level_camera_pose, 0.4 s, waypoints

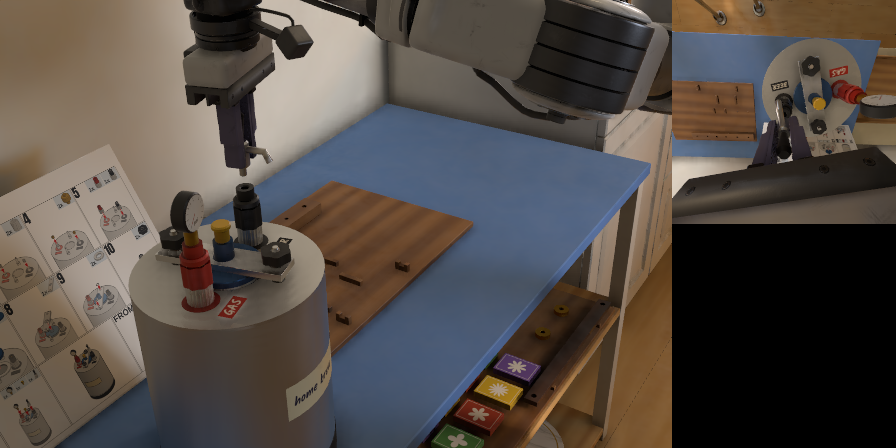R -121 403 845, 0 100 -1, -35 -1 -94, 16. Base. Camera 776, -2 51 86, 100 5 0
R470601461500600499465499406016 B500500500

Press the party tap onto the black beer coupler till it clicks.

R470602461500600499465499406000 B499500500
